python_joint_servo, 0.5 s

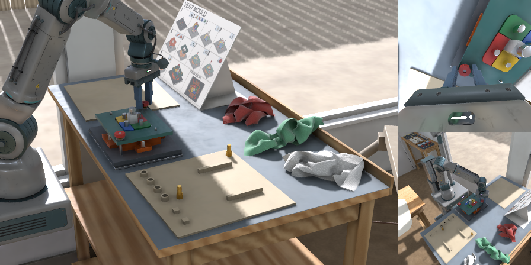R joints 29 22 57 112 -23 57 99, 474 132 939, 1 0 -100, -87 -50 0, 35. Torso joints 428. Base. Camera -124 -1539 1674, 38 82 -43, 91 -43 0
arm.servo_j([0.509, 0.391, 0.999, 1.958, -0.397, 0.997, 1.724])
arm.gripper.move(0.035)
torso.move(0.428)
base.move(0.000, 0.000, 0.000)

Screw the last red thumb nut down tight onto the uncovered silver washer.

arm.servo_j([0.658, 0.548, 1.262, 1.947, -0.592, 1.099, 0.816])
